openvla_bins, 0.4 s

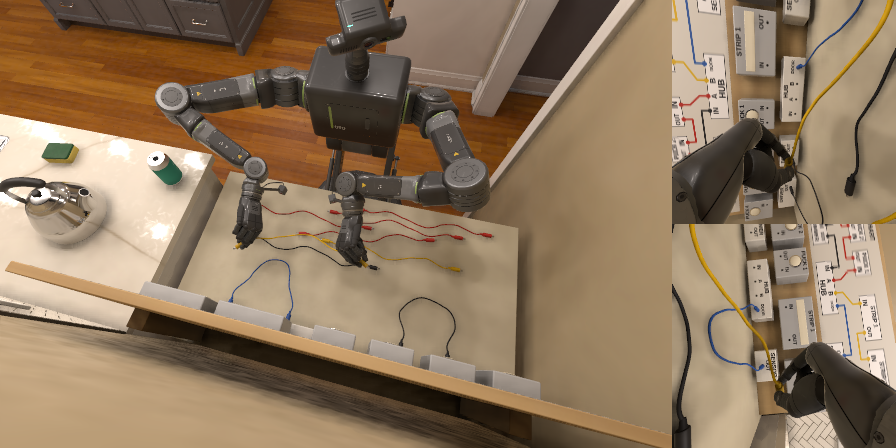R -283 57 976, -52 77 35, 44 60 -67, 2, tips 12 34 124, 16 57 126, 6 44 68, -10 41 61, -21 40 55. L 72 107 938, 53 77 35, 63 -64 44, 2, tips 13 -34 125, 16 -57 126, 6 -44 68, -10 -42 61, -22 -40 55. Base. Camera 1013, -4 -41 -91

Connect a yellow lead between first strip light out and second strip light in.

122 124 97 121 119 97 0 128 128 128 128 128 128 128 128 128 128 128 128 128 128 128 79 116 101 127 138 169 0 128 128 128 128 128 128 128 128 128 128 128 128 128 128 128 128 128 128
